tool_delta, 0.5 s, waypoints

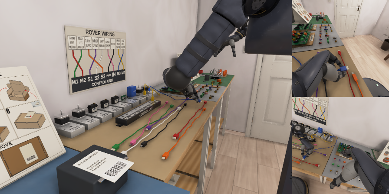R 492 46 1247, -19 94 -28, -84 0 55, 96, tips 15 -12 123, 21 106 124, 4 106 125, -13 107 122, -28 104 102. L 294 288 1060, 56 78 -28, -45 0 -89, 5, tips 15 -32 124, 16 -59 125, 7 -44 65, -10 -42 58, -22 -41 52. Base. Camera 335, 0 25 97, 100 -2 0

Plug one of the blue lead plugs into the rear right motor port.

R500500500 L520499488498502503495t501494499i501506499m500500500r500500500l501501500 B500500500
